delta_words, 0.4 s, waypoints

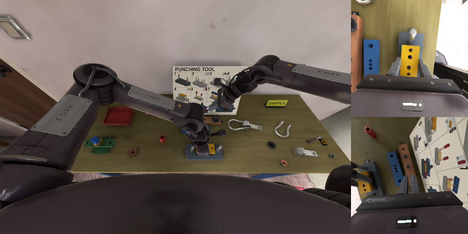R 190 499 381, -41 91 9, 20 0 98, 7. L 151 580 187, 35 94 0, 0 0 -100, 46. Base. Head 0 57. Camera 653, 0 84 54, 100 0 0

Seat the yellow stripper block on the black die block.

R right 0 tipaway 0 open 2 L left 1 down 7 tipaway 0 close 10 B500500500 E501499
